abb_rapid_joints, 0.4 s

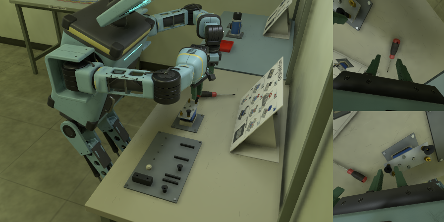R joints 115 1 -91 92 91 -85 109, 414 93 121, 0 7 -100, -31 -95 -7, 31. L joints 118 57 -91 118 95 -92 -93, 431 257 148, -1 0 -100, -42 91 0, 44. Torso joints 439. Base. Camera 694 -1068 856, -28 77 -57, 94 35 1
T_ROB_R: MoveAbsJ [114.5,1.4,-91.0,92.0,91.3,-84.7,108.6], vmax, fine, tool0;
T_ROB_R: g_MoveTo 31.2;
T_ROB_L: MoveAbsJ [118.2,56.7,-90.6,118.5,94.7,-92.1,-93.4], vmax, fine, tool0;
T_ROB_L: g_MoveTo 44.2;
Set_torso [439.4];
Set_base [0.0,0.0,0.0];

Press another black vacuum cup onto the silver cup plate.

T_ROB_R: MoveAbsJ [116.1,14.3,-90.2,101.9,92.7,-86.5,102.1], vmax, fine, tool0;
T_ROB_R: g_MoveTo 37.2;
T_ROB_L: MoveAbsJ [118.2,56.8,-90.6,118.5,94.7,-92.1,-93.4], vmax, fine, tool0;
Set_base [0.1,0.0,0.0];
